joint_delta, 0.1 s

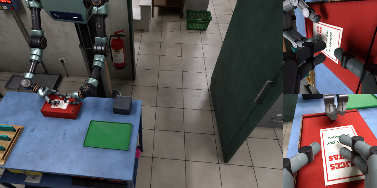R joints 26 -2 41 64 -76 -21, 522 -7 96, 4 89 -46, 100 -4 2, 30, tips 0 -24 145, 12 23 147, -12 23 146. L joints 22 3 56 -123 80 82, 536 77 110, 7 -80 -60, -5 60 -80, 13, tips 0 15 146, 12 -14 147, -12 -14 147. Torso joints 931. Base. Camera 1300 788 1248, -63 -15 -77, -21 98 -2

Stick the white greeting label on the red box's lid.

R492500521487491528509t500500500i500500500m500518504 L493466553414510556499t500499499i500500500m500500500 T499 B500500500
